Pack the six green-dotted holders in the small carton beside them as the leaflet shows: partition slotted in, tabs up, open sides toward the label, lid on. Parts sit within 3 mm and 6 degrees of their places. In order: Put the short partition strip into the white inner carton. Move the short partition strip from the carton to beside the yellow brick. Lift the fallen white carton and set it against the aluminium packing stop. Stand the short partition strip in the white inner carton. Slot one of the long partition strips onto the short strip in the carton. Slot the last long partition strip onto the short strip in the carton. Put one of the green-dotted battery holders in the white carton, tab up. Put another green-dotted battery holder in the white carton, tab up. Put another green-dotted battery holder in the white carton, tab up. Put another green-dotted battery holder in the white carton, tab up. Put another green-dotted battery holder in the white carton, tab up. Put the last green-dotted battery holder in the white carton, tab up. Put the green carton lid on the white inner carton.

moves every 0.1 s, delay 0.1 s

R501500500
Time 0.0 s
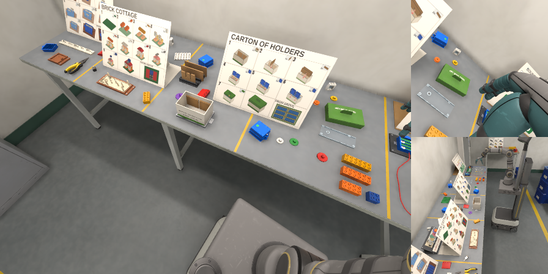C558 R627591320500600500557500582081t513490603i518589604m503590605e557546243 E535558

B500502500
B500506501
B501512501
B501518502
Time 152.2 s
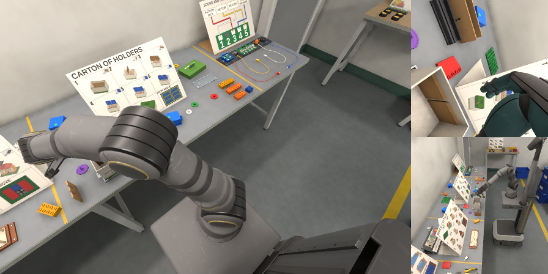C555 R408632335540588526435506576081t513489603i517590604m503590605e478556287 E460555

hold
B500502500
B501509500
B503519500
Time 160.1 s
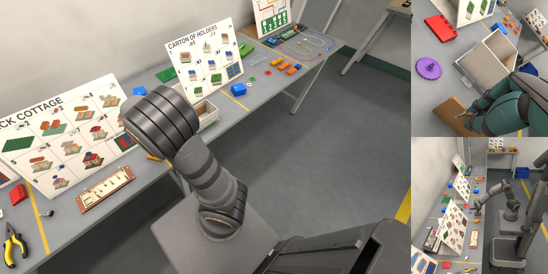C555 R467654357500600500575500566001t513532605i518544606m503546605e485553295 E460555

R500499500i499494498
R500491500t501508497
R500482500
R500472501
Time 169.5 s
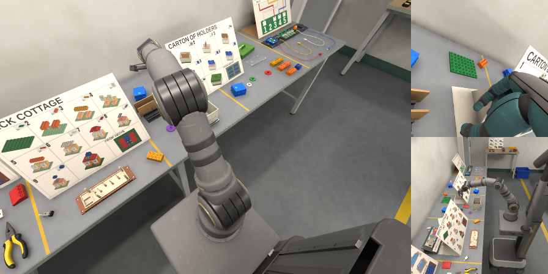C555 R454624413499600503497497600012t513522604i513558605m505536562e490559315 E460555

R464530498499461500500t500502500i500496500m500500501
R468536493499462500500t500501501
R474537490499466500500t500505499i500494499m500500499
R480531491499472500500t501516495i502485495m500500498
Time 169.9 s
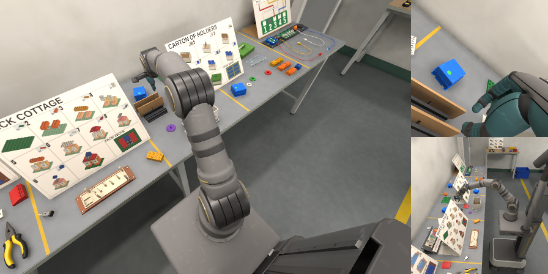C555 R440636412500600501447500585007t513525604i513553605m505536562e494566326 E460555

R488520494500483500500t500501500i500499500m500501500
R495509497500492501500t501507498i501494498m500500499
Rt500492503i499508503m500500501
hold
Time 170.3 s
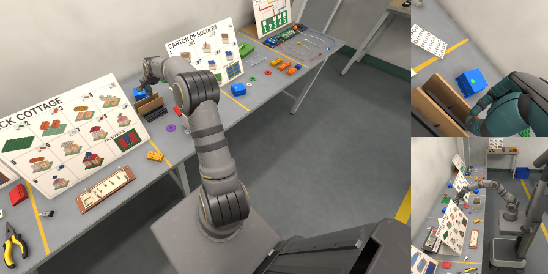C555 R437641410500600500435500576000t513532603i514546603m505536561e496569329 E460555

Rt499494502
hold
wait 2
R501500499
hold
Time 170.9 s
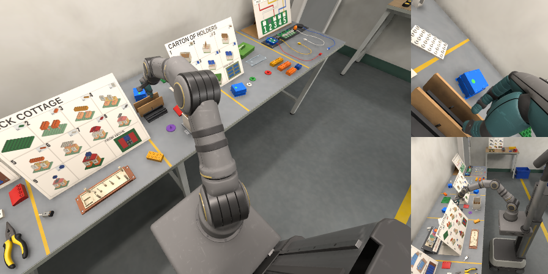C555 R437641410500600500435500576005t513526605i513552606m505536562e496569329 E460555

hold
hold
R501513501
R501526502
R502530502
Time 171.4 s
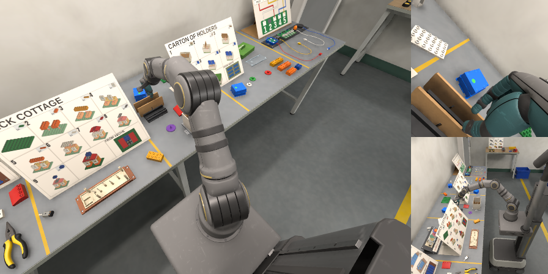C555 R437643410500600500435499576005t513526605i513552606m505536562e496570330 E460555

R501523501
R501514500
R500509500
hold
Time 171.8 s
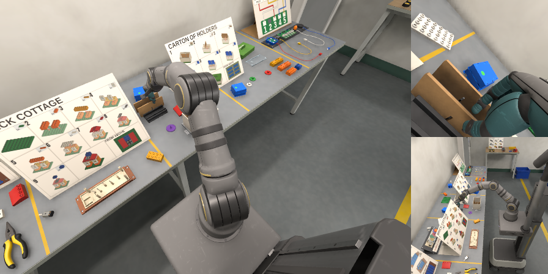C555 R438651410500600500435500576005t513526605i513552606m505536562e496572332 E460555

hold
hold
Rt500504500i500496500
Rt500506500i500494500
hold
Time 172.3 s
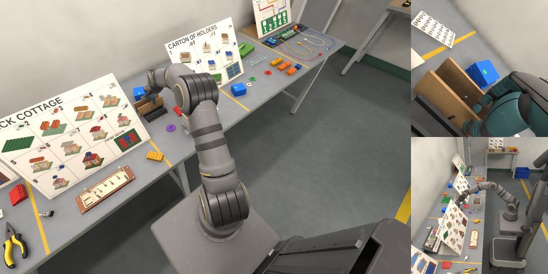C555 R438652410500600500435500576005t513527605i513552606m505536562e496572332 E460555

Rt500505500i501494500
Rt500505500i501494499
Ri501497500
R500499500t501504498i501495498m500500499
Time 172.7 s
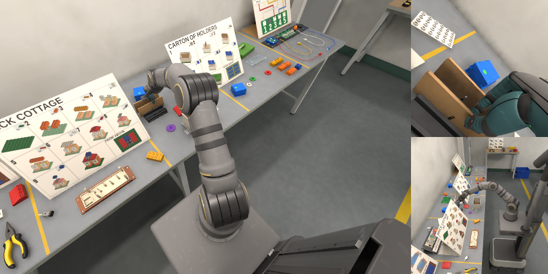C555 R438652410500600500435500576000t513532605i514546606m505536562e496572332 E460555

R500492500i501495498m500500498
R500482500t500506498i501492498m500500497
R500470500t500507498
R501461500m500500498
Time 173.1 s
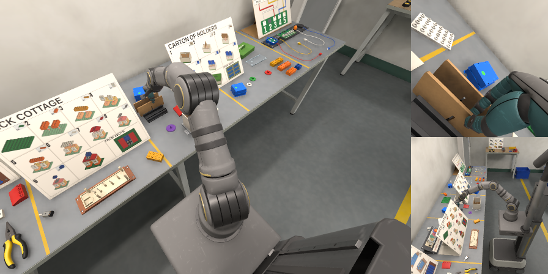C555 R438650410500600500435500576000t513532605i514545606m505536560e496571332 E460555

R506452499
R514446497
R533450491
R552462485m500500499
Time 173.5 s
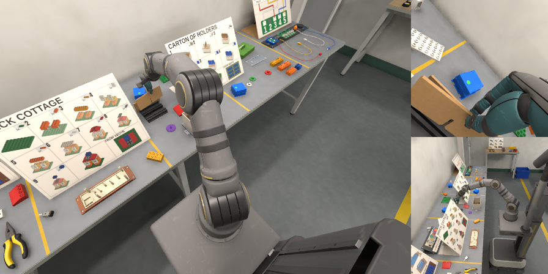C555 R440631409499600501435499576000t512533605i514545606m505536559e500563325 E460555

R566476481
R572485480
R573495480499500499500
R573503479
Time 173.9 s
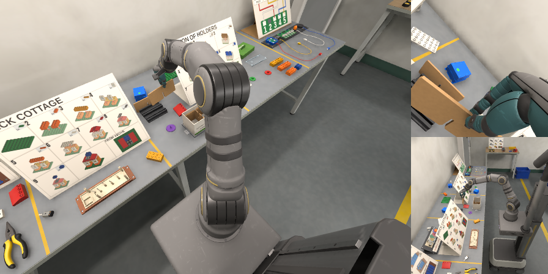C555 R460623404499600501435499576000t512533605i514545606m505536558e510556316 E460555

R571511480
R566516481
R554517485
R539514489
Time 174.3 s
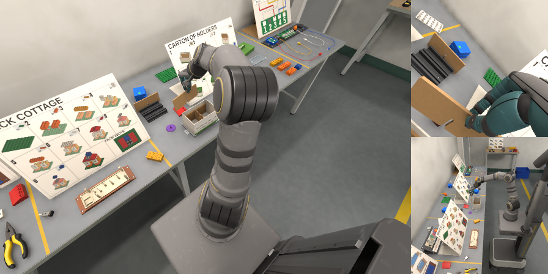C555 R487626396500600501435499576000t512533605i514545606m505536558e518551305 E460555

R522509494t502507499
hold
hold
R500500500
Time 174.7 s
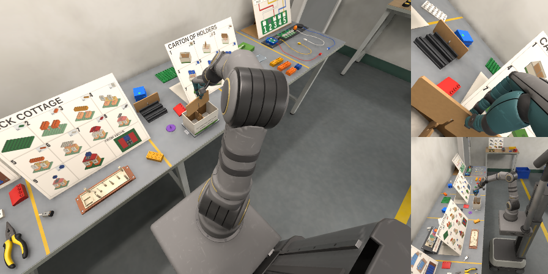C555 R495629394500600500435500576000t513533605i514545606m505536558e519550305 E460555

hold
hold
R501502501500503501500
R502503501501506503500
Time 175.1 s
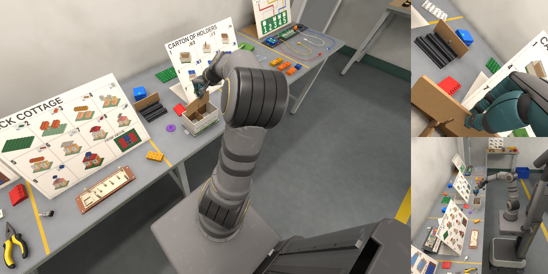C555 R495629394500600500435500576000t513533606i514545606m505536558e519550304 E460555

R502504501501508504500
R502506501502508504500
R501514500501506502500
R501523500
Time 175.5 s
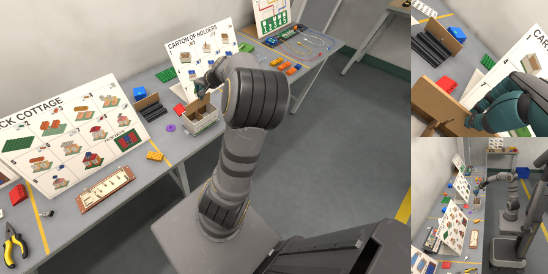C555 R496631394496600502442496582000t513533606i514545606m505536558e519550304 E460555

R500531500
R500534501
R500530500
R500523500501500501500
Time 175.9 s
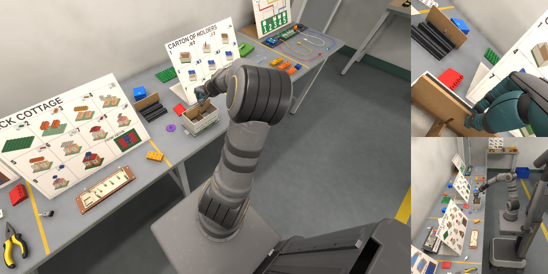C555 R496642394496600502444496583000t513533606i514545606m505536558e522552308 E460555

R500520499505500503500
R500520499509500506500
R501519498511500508500
R502514499511500508500t501505498i500495498
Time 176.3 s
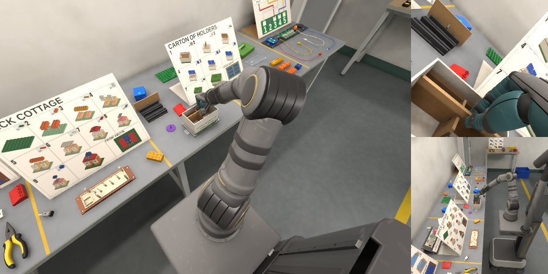C555 R496650394490599510444486582000t513533606i514545606m505536558e535558312 E460555

R501506500508500505500t500502500i500498500
Rt500499500i500501500
Rt500498500
Rt500498500i500501500
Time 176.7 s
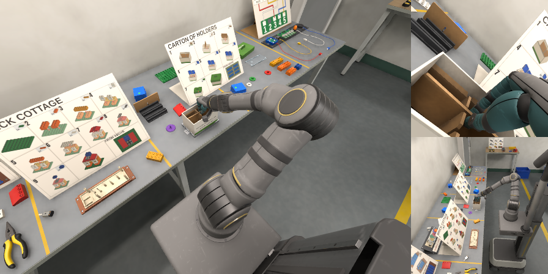C555 R496652394486598517445478581000t513532606i514547606m505536558e548565311 E460555

Rt500497500i500502500
R500500500t500495500i499505500m500500501
Rt500494499i499506499m500500503
Rt500496499i499504499m500500502
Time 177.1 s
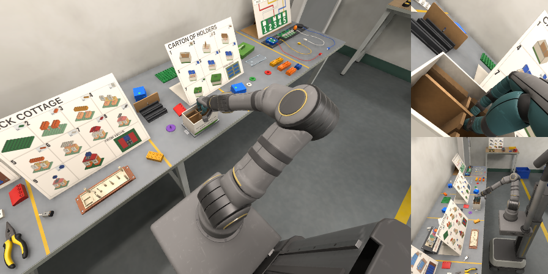C555 R496652394486597517445478581003t513528605i513550606m505536559e549566311 E460555

Rt500499499m500500502
Rm500500502
hold
hold
Rm500500501
hold
Ri500499500
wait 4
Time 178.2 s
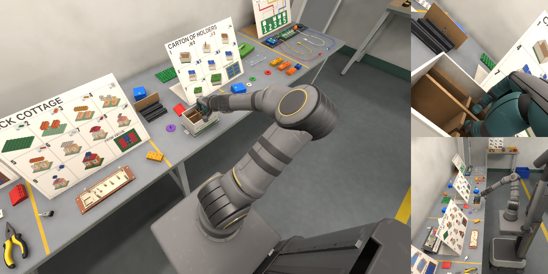C555 R496652394486597517445478581005t513527604i513552605m505536562e549566311 E460555

R499500501
hold
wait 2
R499490500
R498479501
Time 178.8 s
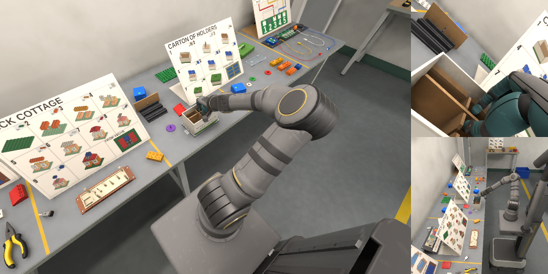C555 R496652394485597517445478581005t513527604i513552605m505536562e549566311 E460555

R493464503
R485454506499499499500t500499500i500501500
R469451512498498498500
R452452518496497497500
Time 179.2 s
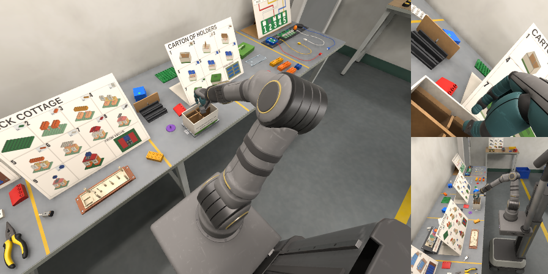C555 R493639395486598516444479580005t513526604i513552605m505536562e536556307 E460555

R440460523495497496500
R434468525495497496500
R430481526495498496500
R427494527495497495500
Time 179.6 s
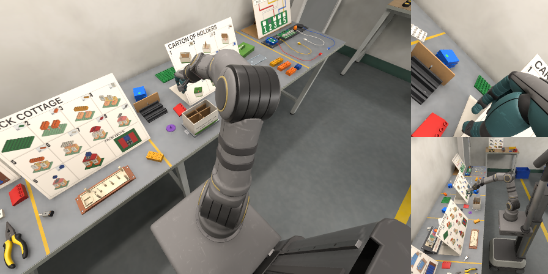C555 R470625404491599509440487579006t512526604i513552605m505536562e515553312 E460555

R427509526496497495500
R429521526496497495500
R434532523496497496500
R441537521496498496500
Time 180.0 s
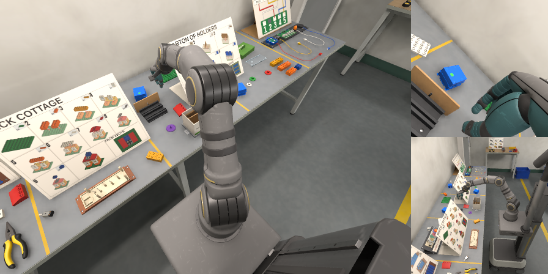C555 R445630413497600503436496577006t512526604i513552605m505536562e500564326 E460555

R453535516498498497500
R465528512499499498500
R480517507
hold
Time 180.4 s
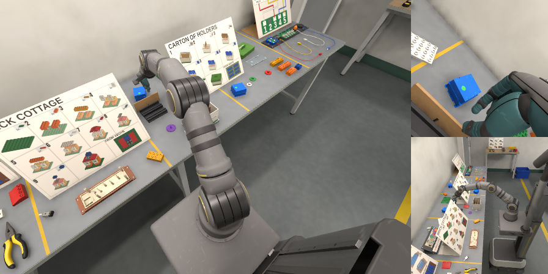C555 R432639417501600500435500576006t512526604i513552605m505536562e491575333 E460555

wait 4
R501500500
hold
R501500499
hold
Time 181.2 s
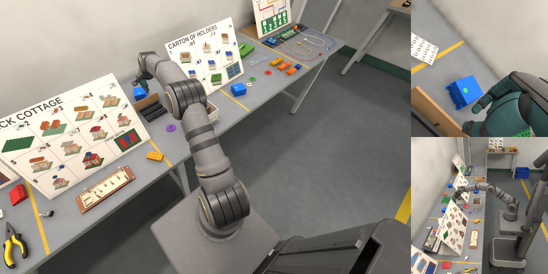C555 R431641418500600500435500576006t512526604i513552605m505536562e489578334 E460555

hold
hold
R500514501
R500526501
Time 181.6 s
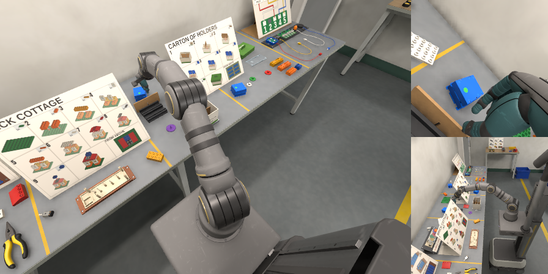C555 R431641418500600500435500576006t512526604i513552605m505536562e489577334 E460555

R500530501
R500522500
R501514500
R501509500
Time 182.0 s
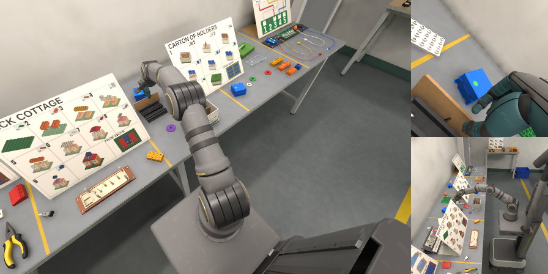C555 R431651418500600500435500576006t512526604i513552605m505536562e489581335 E460555

hold
R500502500
hold
hold
hold
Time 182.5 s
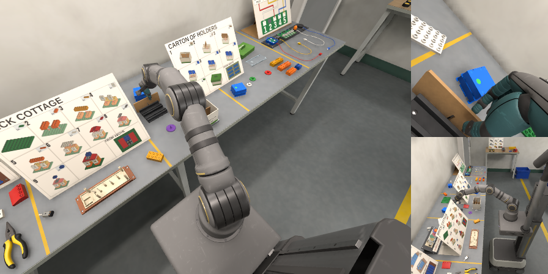C555 R431652418500600500435500576006t512526604i513552605m505536562e489581336 E460555

Rt500505500i500495500
hold
Rt500505500
Rt500505500i501495500
Rt500505500i501495500
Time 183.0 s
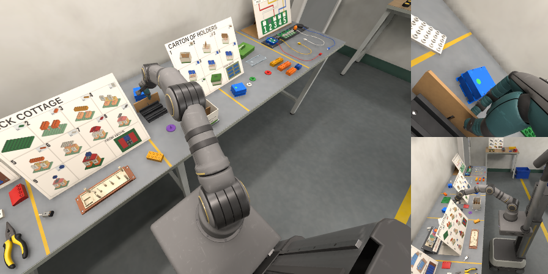C555 R431652418500600500435500576000t513531605i513547606m505536562e489581336 E460555

Rt500505500i501495500
Rt500502499i500497499
Rt501504498i501495498m500500498
R500495500i501495498m500500497
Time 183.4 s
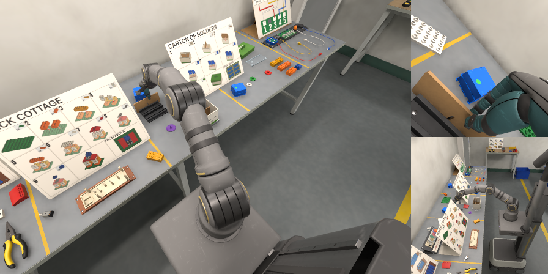C555 R431652418500600500435500576000t512532605i514545606m505536562e489581336 E460555

R500487500i500498498
R500475500m500500497
R501466500
R504456499
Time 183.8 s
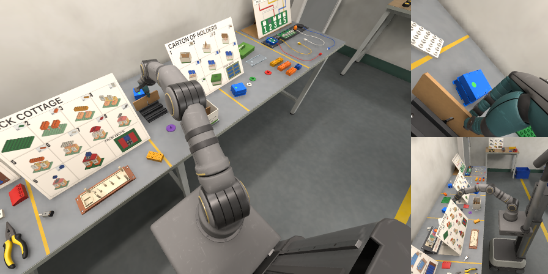C555 R431647418500600500435500576000t513531605i514543605m505537559e489580335 E460555

R509447496
R524447490
R543458482
R559471476
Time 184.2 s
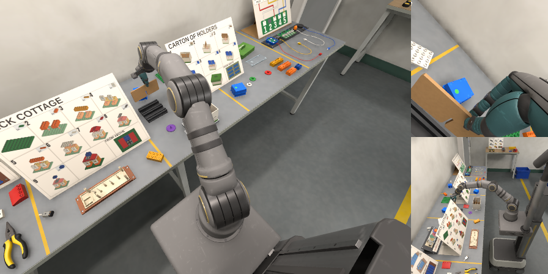C555 R438628415500600501435499576000t513531605i514543605m505537558e495568329 E460555

R568481472
R571488470
R572494470
R572500470
